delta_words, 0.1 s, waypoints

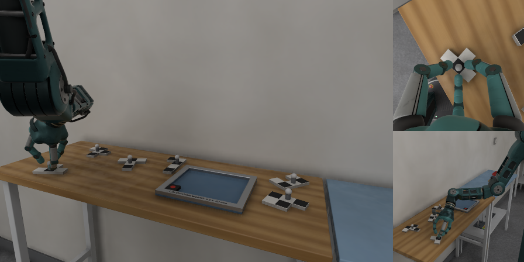R -448 286 760, -27 91 32, 95 21 21, 29, tips 0 -22 152, 20 11 153, -20 11 153. Camera 328, 0 24 97, 100 -1 0

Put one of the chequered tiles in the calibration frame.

R left 2 down 5 away 2 tipaway 0 close 1t500500500i500500499m500500499
